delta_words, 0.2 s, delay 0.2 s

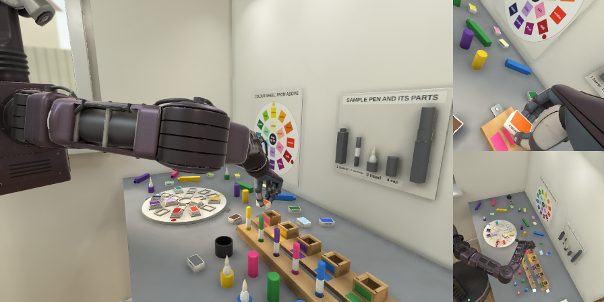R 109 271 620, 1 100 0, 72 0 70, 19, tips 13 22 105, 20 54 105, 6 54 106, -8 33 49, -18 34 44. Base. Camera 349, 0 19 98, 100 1 0

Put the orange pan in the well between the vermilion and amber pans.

R left 94 away 51 ccw 6 tipleft 1 close 15t500516496i499493498m499490496r500501498l500501499 B500500500
